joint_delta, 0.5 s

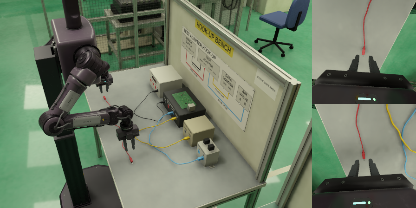R joints -52 18 0 131 1 -80 102, 199 -298 82, 0 -21 -98, 100 0 0, 29. L joints -48 22 1 130 -35 -84 145, 194 267 83, -1 21 -98, -100 -8 0, 29. Torso joints 923. Base. Camera -70 -1375 1237, 29 74 -61, 93 -36 0

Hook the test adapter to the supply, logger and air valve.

R512497498467501522496500 L512534481468515527517500 B500500500
